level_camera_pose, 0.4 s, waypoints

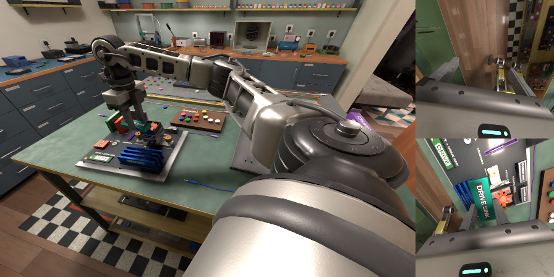R -234 283 419, 1 100 0, 32 0 95, 36. L -500 119 -204, 0 100 0, 57 0 82, 110. Base. Head -55 40. Camera 437, 0 64 77, 100 0 0
R442571355501600500532500595036 L375530199500600500557500582110 B500500500 E500500

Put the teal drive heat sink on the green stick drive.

R410584344500600500522500598026
